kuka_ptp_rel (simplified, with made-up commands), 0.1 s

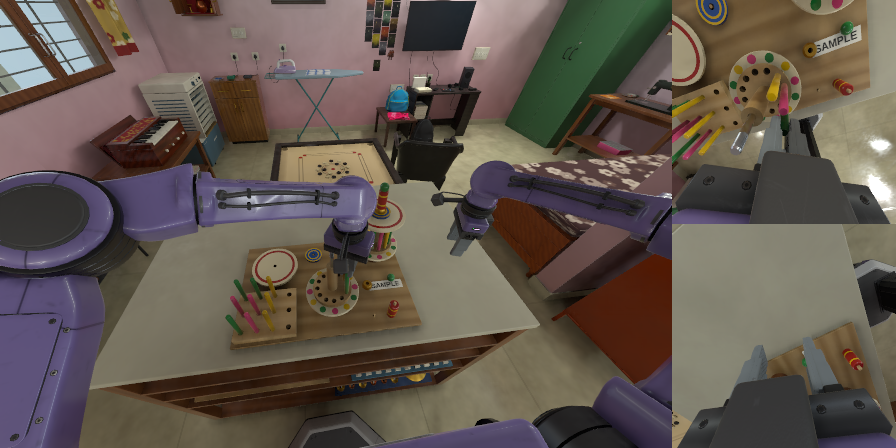R joints 148 60 23 101 -41 -88 157, 487 -399 183, 0 0 -100, -94 34 0, 48. L joints 122 1 68 88 -30 -87 69, 429 -82 212, 0 0 -100, -52 -86 0, 11. Torso joints 781. Base. Camera 131 -12 660, 71 -10 -70, -14 -99 0

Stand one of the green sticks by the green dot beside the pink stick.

L: PTP_REL {A1 0.03, A2 0.05, A3 -0.14, A4 0.36, A5 -0.19, A6 0.37, A7 0.04}
L: GRIP(0.0)
